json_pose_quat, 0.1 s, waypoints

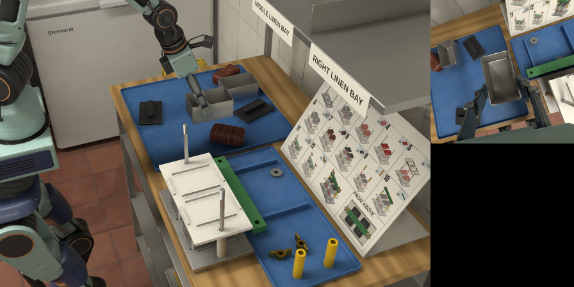R 497 -36 171, 34 -2 -94, -6 -100 0, 71. Base. Camera 102 -1122 970, 29 72 -64, 93 -37 0
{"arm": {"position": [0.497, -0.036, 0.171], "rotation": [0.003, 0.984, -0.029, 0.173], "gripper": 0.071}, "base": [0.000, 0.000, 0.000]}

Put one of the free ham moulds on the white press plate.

{"arm": {"position": [0.484, -0.149, 0.191], "rotation": [0.009, 0.984, -0.043, 0.173], "gripper": 0.063}}
